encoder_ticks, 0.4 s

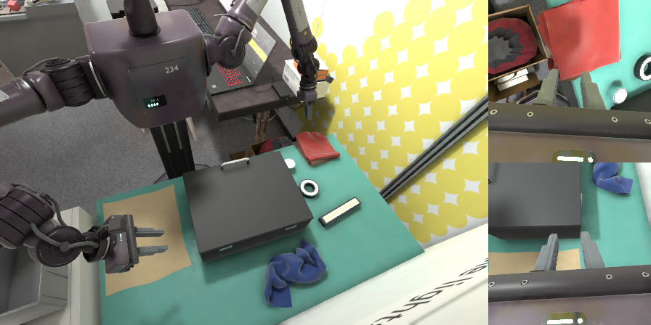R joints 108 62 -108 104 -48 36 60, 506 -142 251, 5 70 -71, 100 -8 0, 30. L joints 21 141 -92 123 3 15 154, 191 565 128, 39 4 -92, 84 -43 34, 30. Torso joints 711. Base. Camera 743 -65 848, -50 30 -82, 44 90 6
3280,2751,819,3226,1497,2459,2732,30,2290,3651,1006,3452,2081,2222,3804,30,711,0,0,2048

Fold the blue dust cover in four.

3280,2752,819,3228,1497,2458,2732,30,2242,3697,1204,3482,1905,2282,3756,30,712,0,0,2048
